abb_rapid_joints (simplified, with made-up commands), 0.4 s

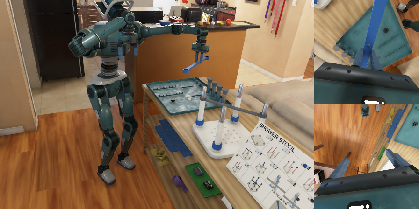R joints 104 43 -68 109 -68 115 -107, 377 -178 478, 0 0 -100, 0 100 0, 110. L joints 101 52 -94 75 95 -98 121, 532 361 355, -1 1 -100, -99 -13 1, 21. Torso joints 493. Base. Camera 1366 -1135 909, -55 69 -48, 77 64 4
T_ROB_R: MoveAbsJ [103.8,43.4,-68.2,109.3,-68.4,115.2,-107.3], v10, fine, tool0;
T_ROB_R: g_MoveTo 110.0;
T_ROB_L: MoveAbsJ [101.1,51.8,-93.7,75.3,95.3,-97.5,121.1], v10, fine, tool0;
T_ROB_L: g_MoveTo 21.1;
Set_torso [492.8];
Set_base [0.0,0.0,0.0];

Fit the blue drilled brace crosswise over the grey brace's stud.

T_ROB_R: MoveAbsJ [103.6,43.5,-68.3,109.0,-68.7,115.2,-107.8], v30, fine, tool0;
T_ROB_L: MoveAbsJ [101.0,51.4,-93.8,74.8,95.3,-97.5,121.0], v40, fine, tool0;
T_ROB_L: g_MoveTo 0.0;
Set_base [12.1,-7.1,0.0];
